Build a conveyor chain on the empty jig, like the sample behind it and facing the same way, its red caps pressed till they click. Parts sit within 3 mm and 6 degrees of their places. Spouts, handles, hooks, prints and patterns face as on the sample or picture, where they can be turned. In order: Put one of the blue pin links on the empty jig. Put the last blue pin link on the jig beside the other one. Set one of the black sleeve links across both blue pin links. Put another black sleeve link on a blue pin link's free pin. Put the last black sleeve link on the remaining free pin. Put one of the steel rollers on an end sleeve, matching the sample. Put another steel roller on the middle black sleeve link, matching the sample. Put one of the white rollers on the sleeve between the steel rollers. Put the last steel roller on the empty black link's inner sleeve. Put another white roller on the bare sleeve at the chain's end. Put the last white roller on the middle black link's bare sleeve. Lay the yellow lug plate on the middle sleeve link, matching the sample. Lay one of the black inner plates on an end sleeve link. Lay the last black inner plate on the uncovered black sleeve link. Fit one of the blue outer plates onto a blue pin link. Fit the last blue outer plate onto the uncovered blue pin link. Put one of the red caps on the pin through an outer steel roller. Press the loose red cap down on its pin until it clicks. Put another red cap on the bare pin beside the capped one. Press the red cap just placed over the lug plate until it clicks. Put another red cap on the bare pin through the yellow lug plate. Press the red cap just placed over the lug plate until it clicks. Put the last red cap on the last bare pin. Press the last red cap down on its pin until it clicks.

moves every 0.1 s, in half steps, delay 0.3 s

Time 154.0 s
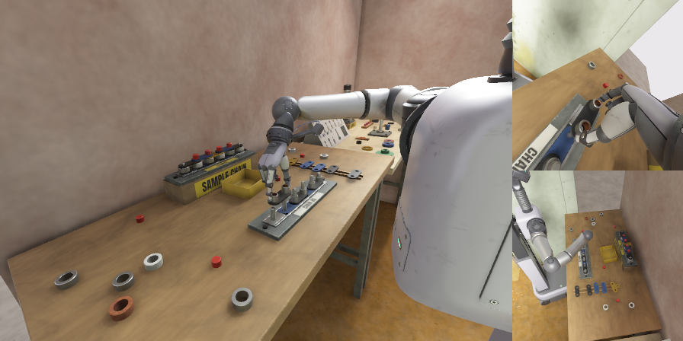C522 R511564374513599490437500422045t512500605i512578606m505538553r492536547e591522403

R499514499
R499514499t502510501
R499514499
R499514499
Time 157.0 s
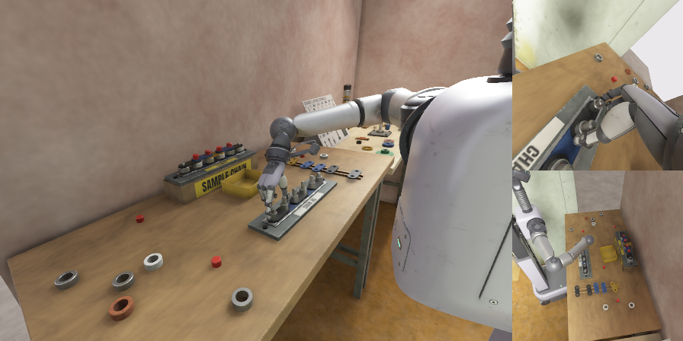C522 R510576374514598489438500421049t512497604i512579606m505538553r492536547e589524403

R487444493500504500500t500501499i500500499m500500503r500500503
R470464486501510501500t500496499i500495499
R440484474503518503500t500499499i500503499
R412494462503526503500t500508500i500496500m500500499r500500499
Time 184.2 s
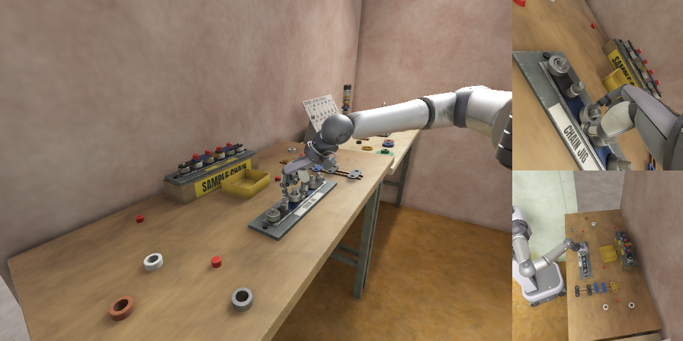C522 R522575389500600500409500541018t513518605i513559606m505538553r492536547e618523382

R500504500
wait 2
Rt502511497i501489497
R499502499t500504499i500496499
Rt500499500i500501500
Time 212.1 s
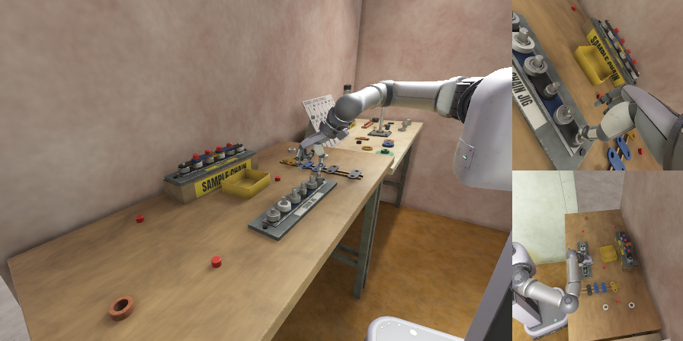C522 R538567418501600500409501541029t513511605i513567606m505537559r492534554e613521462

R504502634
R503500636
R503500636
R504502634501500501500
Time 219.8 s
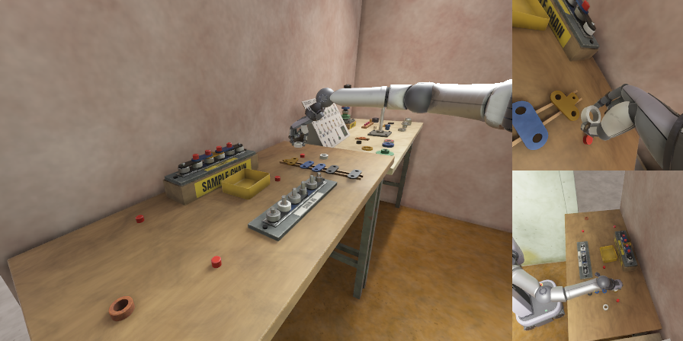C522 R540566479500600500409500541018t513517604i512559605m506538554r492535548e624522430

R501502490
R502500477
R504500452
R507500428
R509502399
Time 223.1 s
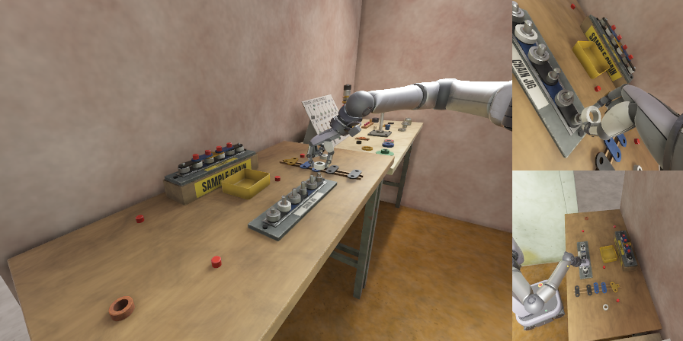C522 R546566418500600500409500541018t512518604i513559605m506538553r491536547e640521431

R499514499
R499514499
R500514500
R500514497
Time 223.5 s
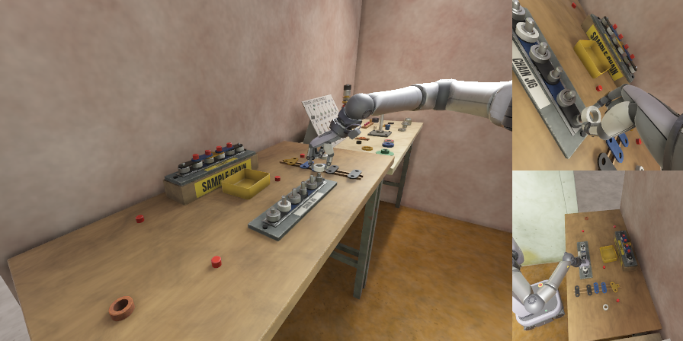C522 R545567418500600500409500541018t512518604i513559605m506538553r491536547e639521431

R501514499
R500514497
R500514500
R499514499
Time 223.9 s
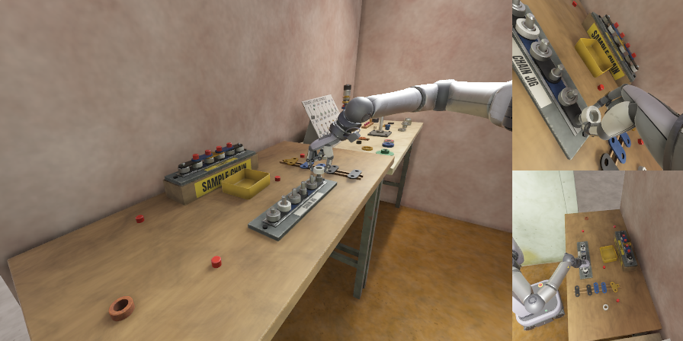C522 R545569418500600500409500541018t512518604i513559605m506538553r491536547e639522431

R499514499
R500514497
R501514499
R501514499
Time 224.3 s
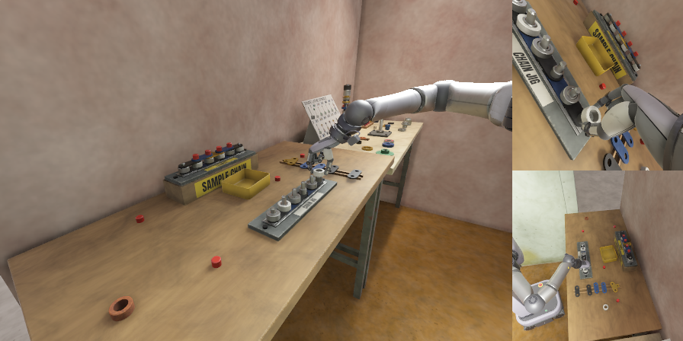C522 R545572418500600500409500541018t512518604i513559605m506538553r491536547e639522431

R500514500
R499514499
R499514499
R499514499
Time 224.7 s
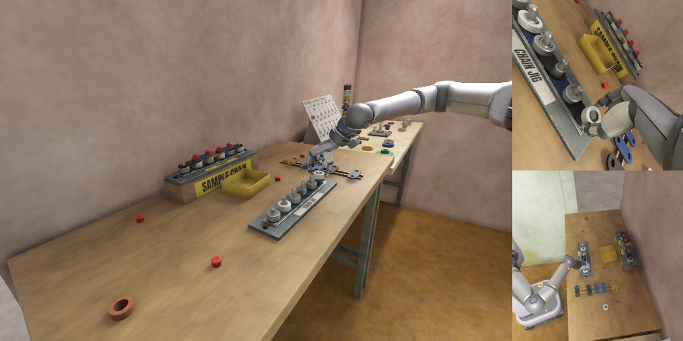C522 R546574418500600500409500541018t512518604i513559605m506538553r491536547e639523431

R500514500
R500512500
hold
hold
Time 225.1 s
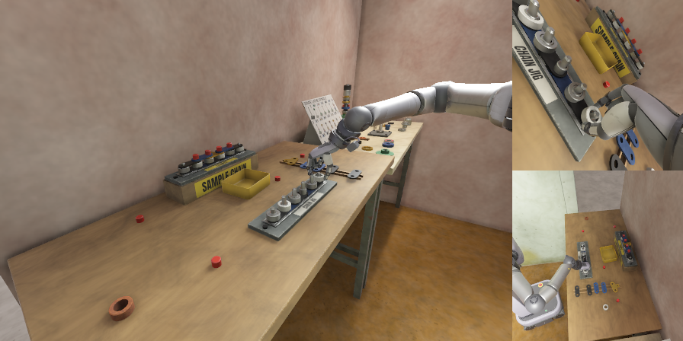C522 R545576418500600500409500541018t512518604i513559605m506538553r491536547e639523431

hold
Rt501508499i501493499
Rt500499500i500499500
R500500497t500498500i500501500
R500498497t500497500i500503500
R500486497t500497500i500504500
R500474500t500501500i500500499
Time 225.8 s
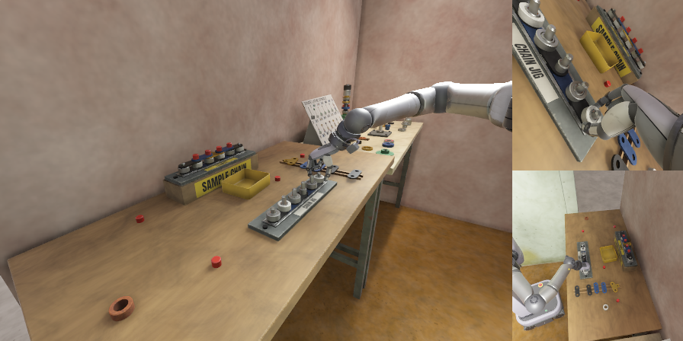C522 R545577418500600500409500541019t512517605i513559605m506538553r491536547e639523431

R502466507t500495500i500506500m500499503r500499503
R506468517t500496500m500500505r500498505
R516478545m500500505r501498505
R526488573m500500505r501499505
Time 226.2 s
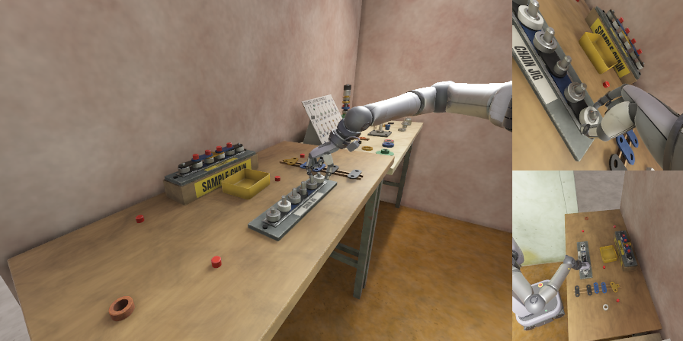C522 R545575418500600500409500541023t512514605i513562605m506538553r491536547e639523431

R535496598m500499504
R540500613m500499503
R543502621m500500502r500500501
R543502624
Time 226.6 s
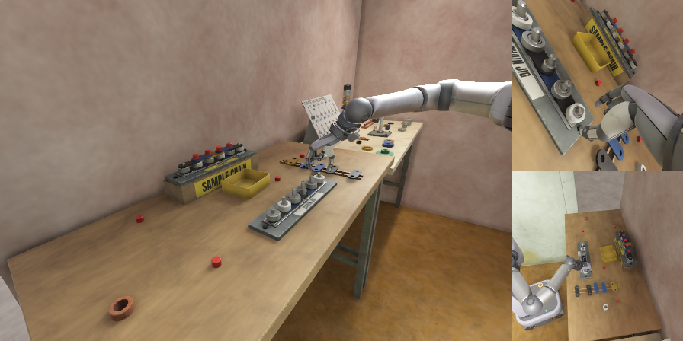C522 R548570424500600500409500541029t512511605i513568605m506537559r492534553e643522431

R545502626
R545500626
R543500624
R545502623
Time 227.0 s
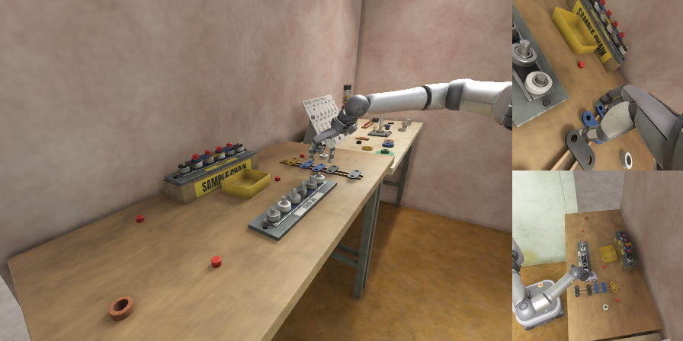C522 R554570443500600500409500541029t512510605i513568605m506537562r492534555e650522429

R543502621
R543504616
R535510598
R527520574
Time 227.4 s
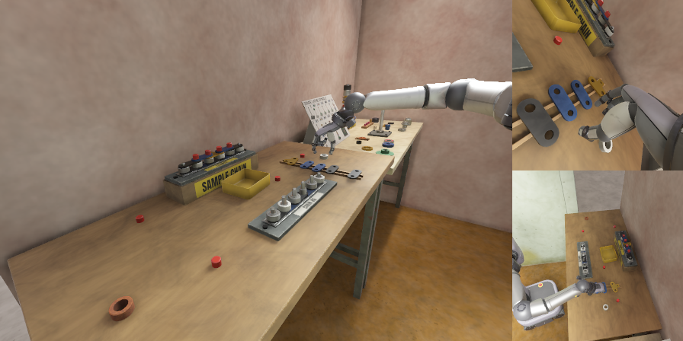C522 R561570464500600499409500541029t512510605i513568605m506537562r492534555e652522429

R516528545
R508528521
R502520507
hold
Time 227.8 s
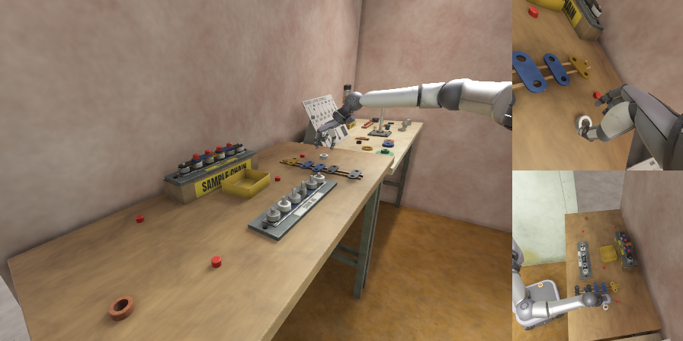C522 R567571482500600499409500541029t512510605i513568605m506537562r492534555e648522430

hold
R500502497
hold
hold
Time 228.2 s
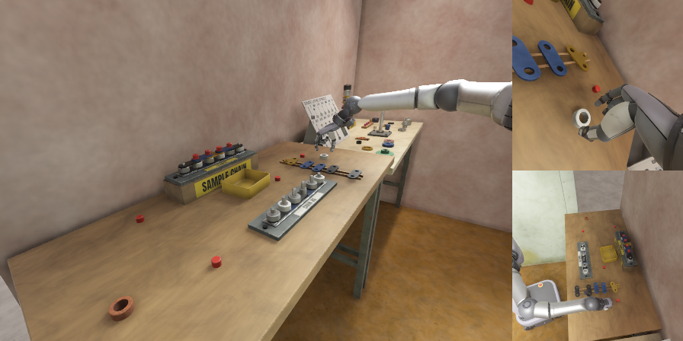C522 R568575485500600500409500541029t512510605i513568605m506537562r492534555e647522430

hold
R499504499
R499510499
R499518499
R500524500
R500528500
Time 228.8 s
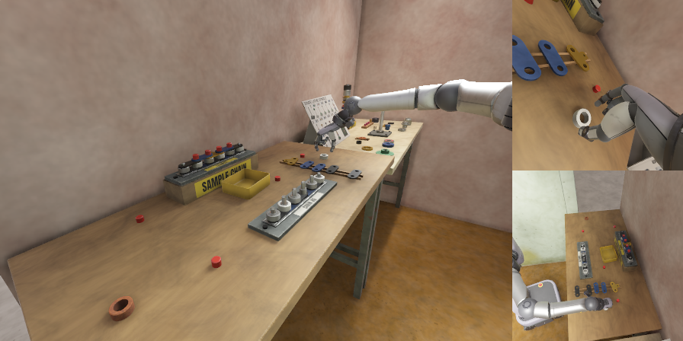C522 R568575485500600500409500541029t512510605i513568605m506537562r492534555e647522430

R501528499
R501524499
R501518499t500504500i500496500e499510499
R499512499t500505500i500495500e499508499
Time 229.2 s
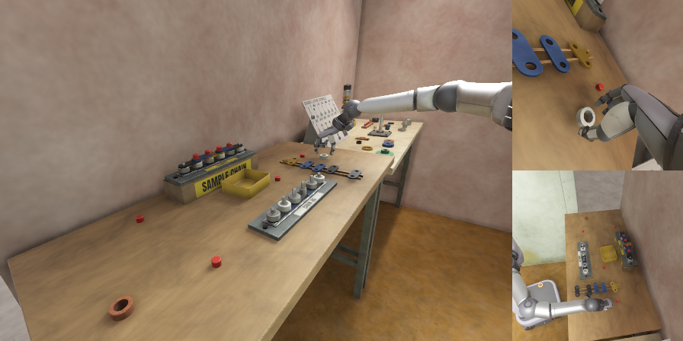C522 R568579485500600500409500541029t512510605i513568605m506537562r492534555e646523430

Ri500495500e499508499
Rt500505500i500495500
Rt500504500i500495500
Rt500504500i500495500
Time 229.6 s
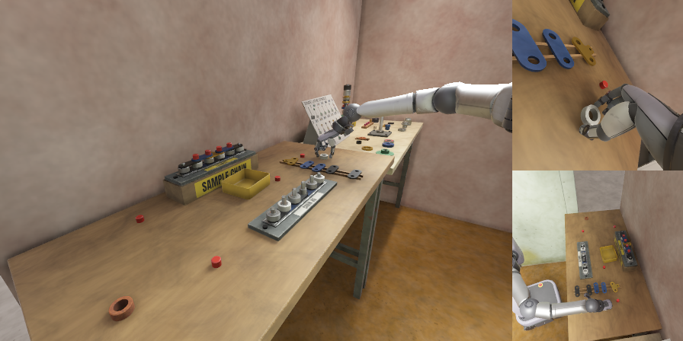C522 R569582485500600500409500541025t512513605i513565605m506537562r492534555e646524430

Rt501500500i500499500
Rt501506499i501495499
Rt501511497i501489497m500500497r500500498
Rt501515496i502486496
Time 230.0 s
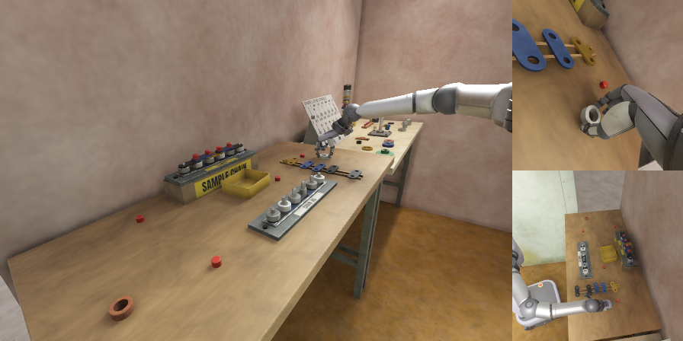C522 R568582485500600500409500541019t512516605i513560606m506537562r492534555e646524430

Rr500500497
R501498499t501515497i502486497m500500497
R500490497r500500498
R495472490m500500497r500500498
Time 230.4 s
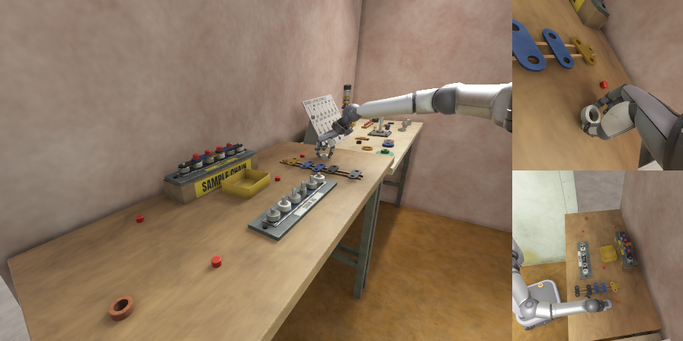C522 R568582485500600500409500541017t513518604i513559605m506537560r492534553e646524430

R489450476
R480432454t500514497m500500497r500500498
R469420428
R458424404m500500498r500501498
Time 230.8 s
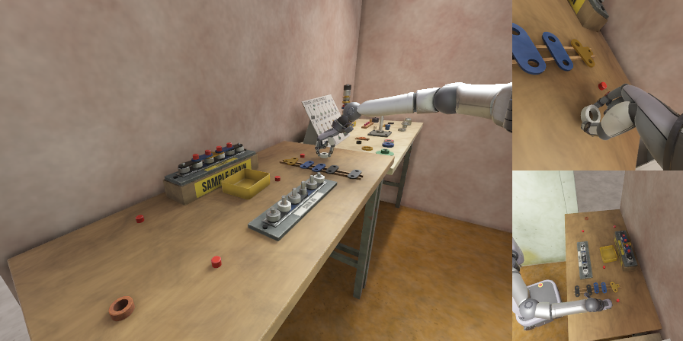C522 R568579484500600500409500541017t513518604i513559605m506537556r492534551e646524430

R450438389
R447460380t502514497m500501499
R446480379500498500500m500501499r499501499
R446494376
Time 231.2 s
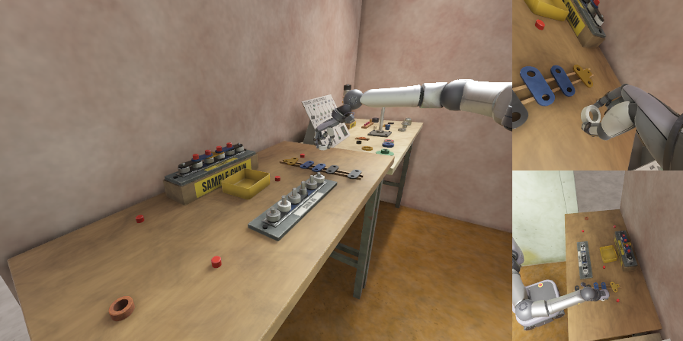C522 R563567472500600500409500541017t512518604i513559605m506537554r492534549e650522429

R444500375
R444502375
R444502375e454500509
R446502376e444502508
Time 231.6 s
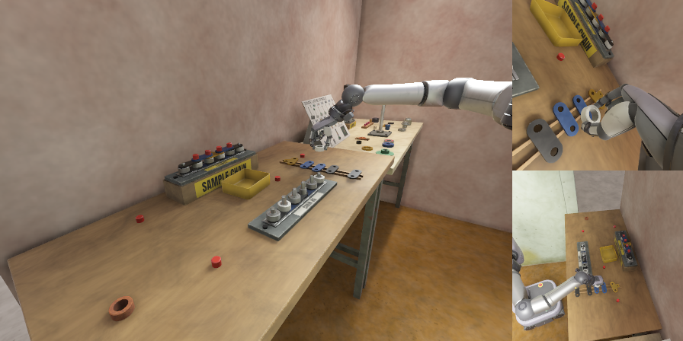C522 R554563452500600500409500541017t513518604i513559605m506538553r491535548e650521430

R446502376
R446502376
R446502376
R446500379
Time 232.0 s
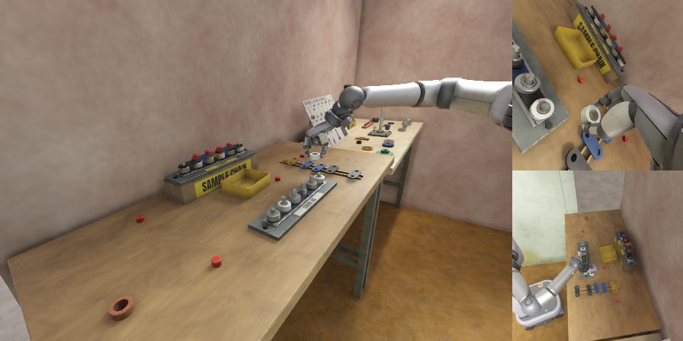C522 R545563432500600500409500540017t513518604i513559605m506538553r491535548e643520431

R449500385
R455502398
R466506422e433498487
R478510447e453506489
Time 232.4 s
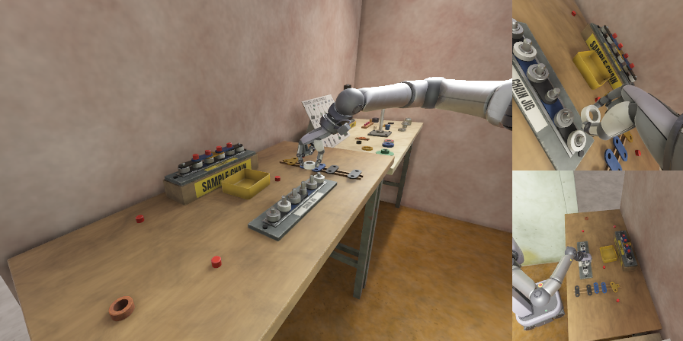C522 R536563412500600500409500541017t513518604i513559605m506538553r491535548e630519431

R489516471
R495516487
R498512496
hold
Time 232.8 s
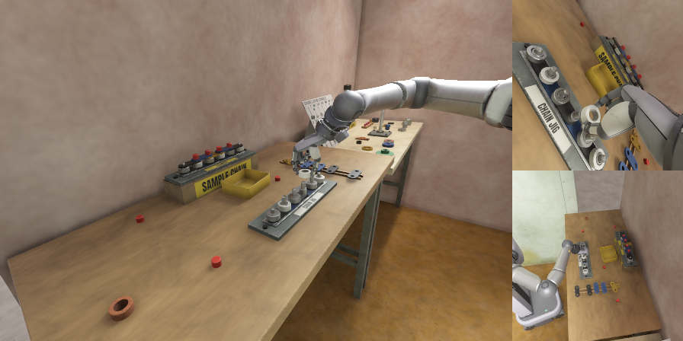C522 R531564399500600500409500541017t513518604i513559605m506538553r491535548e618519429

hold
hold
hold
hold
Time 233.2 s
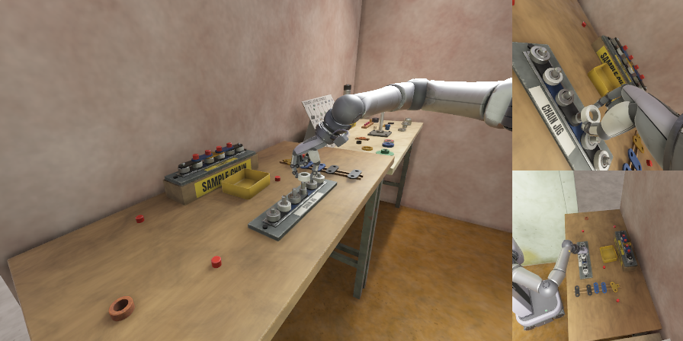C522 R530566398500600500409500541017t513518604i513559605m506538553r491535548e617520429

hold
R499504499
R497506500
R496510499
R499512499
R499514499
R500514500
R500516500
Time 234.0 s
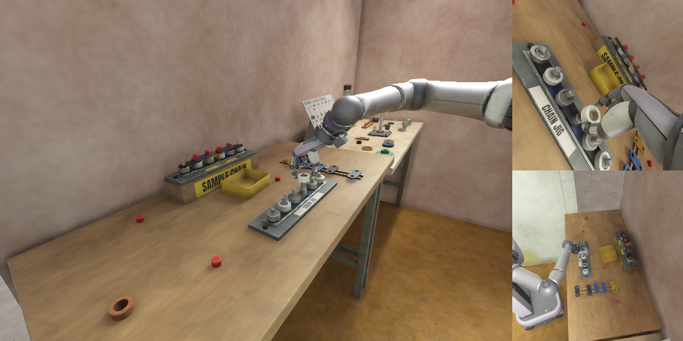C522 R530567398500600500409500540017t513518604i513559605m506538553r491535548e617520428

R500516500
R501516499
R500516497
R500516497
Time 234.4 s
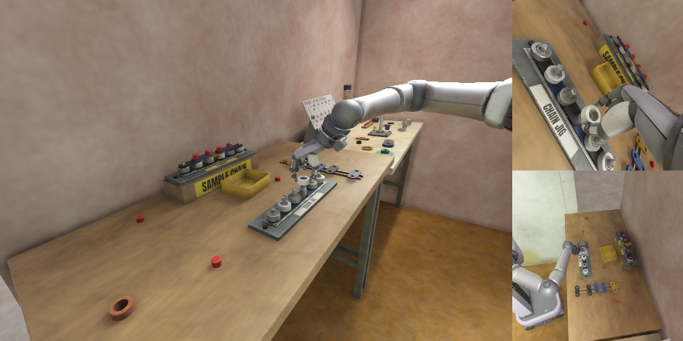C522 R530569398500600500409500540017t513518604i513559605m506538553r491535548e616520428

R499514499
R500514500
R500514500
R501516499
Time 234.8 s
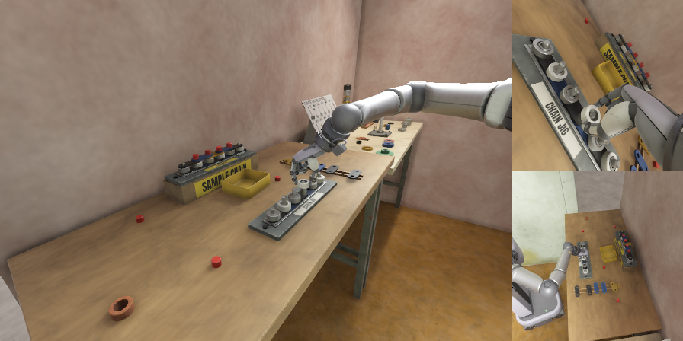C522 R530571398500600500409500540017t513518604i513559605m506538553r491535548e616521428

R501516499
R500516497
R499516499
R499516499
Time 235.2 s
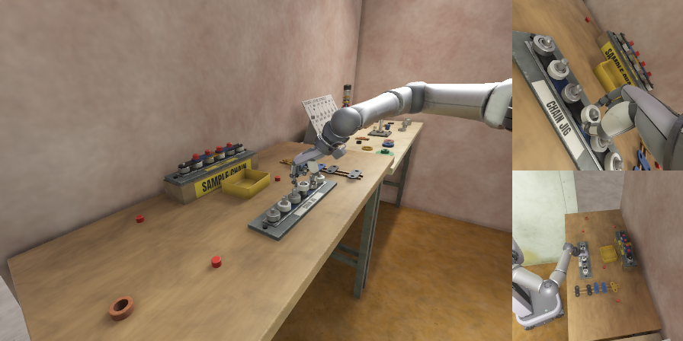C522 R530573398500600500409500540017t513518604i513559605m506538553r491535548e616522428

R500516500
R501512499
R501508499
hold
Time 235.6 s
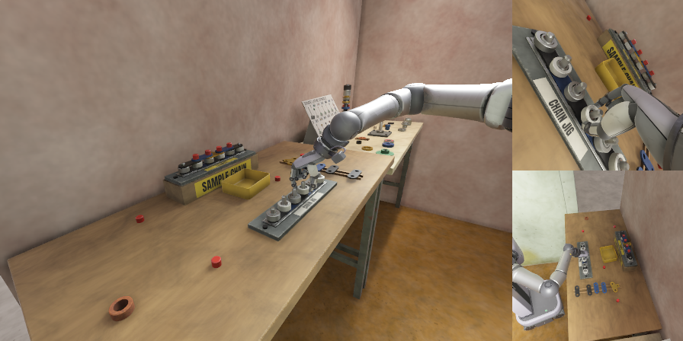C522 R530576398500600500409500540017t513518604i513559605m506538553r491535548e616523428

hold
hold
Rt501510498i501489497r500501499
R500500500t500503499i500496499r500501500
